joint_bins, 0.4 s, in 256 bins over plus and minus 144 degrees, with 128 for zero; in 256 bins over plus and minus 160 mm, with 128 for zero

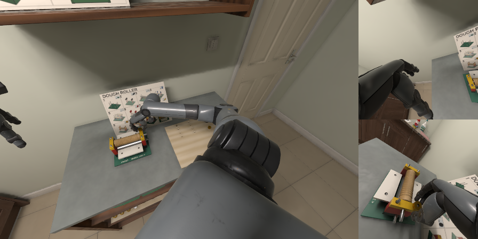R joints 16 59 -26 104 67 -53 -14, 570 -287 130, 1 -1 -100, 76 65 0, 28, tips 16 24 123, 26 69 124, 6 69 124, -13 40 64. L joints 92 57 -67 92 -107 79 -124, 604 58 431, 0 0 -100, -100 0 0, 96, tips 17 13 122, 29 -106 123, 6 -107 125, -18 -107 121. Torso joints 756. Base. Head -53 47. Camera 98 -64 711, 41 -54 -73, -80 -61 0

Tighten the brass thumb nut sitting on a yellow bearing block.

143 122 124 108 150 105 80 76 128 128 128 128 128 128 128 128 128 128 128 129 128 128 128 128 128 128 128 255 128 128 128 128 128 128 128 128 128 128 128 128 128 128 128 128 128 128
